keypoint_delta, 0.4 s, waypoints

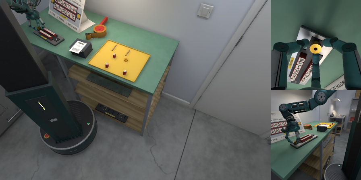R -749 893 1207, 0 100 1, 64 -1 77, 36, tips 0 -26 152, 23 13 152, -23 13 151. Base. Camera 1836, 4 82 56, 100 -5 0

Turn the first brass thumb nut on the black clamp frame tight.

R501500501504498489493500507t500500500i500500500m499500500 B499500500
